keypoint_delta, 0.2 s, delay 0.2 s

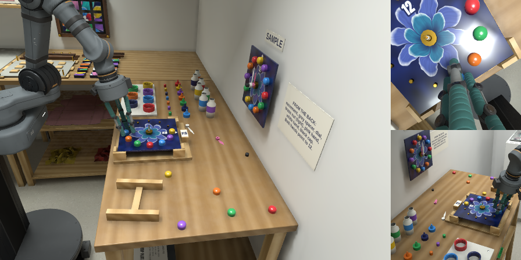R -220 538 850, 25 97 -5, 30 -13 -95, 28. Camera 591, 3 52 85, 100 -6 0

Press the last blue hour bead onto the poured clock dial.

R500502500496502514505498486
